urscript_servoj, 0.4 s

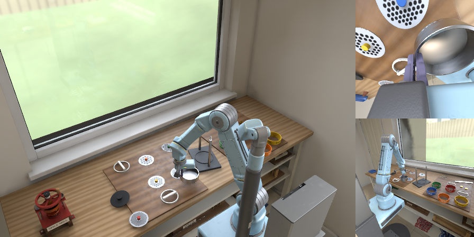R joints -12 22 9 124 -16 41 47, 439 132 80, -1 -1 -100, -53 -85 1, 3. Torso joints 463. Base. Camera -529 814 1241, 68 -47 -56, -57 -82 -1
servoj([-0.2132, 0.3866, 0.1505, 2.1557, -0.2876, 0.7127, 0.8142])
rq_move(244)
set_torso([0.463])
set_base([0.000, 0.000, 0.0000])

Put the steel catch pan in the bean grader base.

servoj([-0.1467, 0.3090, 0.1515, 1.9440, -0.3470, 1.0553, 0.6072])
rq_move(254)
